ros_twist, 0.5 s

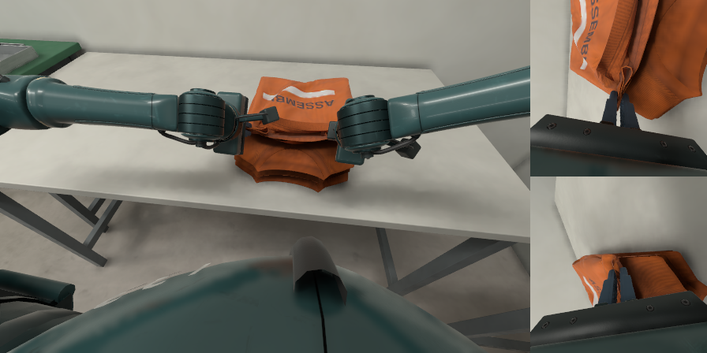R 515 -103 894, 73 -14 -67, -68 1 -74, 7. L 506 130 891, 75 -9 -66, -66 -1 -75, 7. Base. Head 10 50. Camera 105 14 1213, 63 11 -77, 17 -98 0

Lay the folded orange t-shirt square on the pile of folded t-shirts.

right_twist: {linear: {x: -0.021, y: 0.001, z: -0.007}, angular: {x: 0.00, y: 0.00, z: 0.00}}
right_gripper: {position: 0.005}
left_twist: {linear: {x: -0.017, y: 0.000, z: -0.007}, angular: {x: 0.00, y: 0.00, z: 0.00}}
left_gripper: {position: 0.005}
cmd_vel: {linear: {x: 0.000, y: 0.000}, angular: {z: 0.000}}
head: {pan: 0.00, tilt: 0.00}
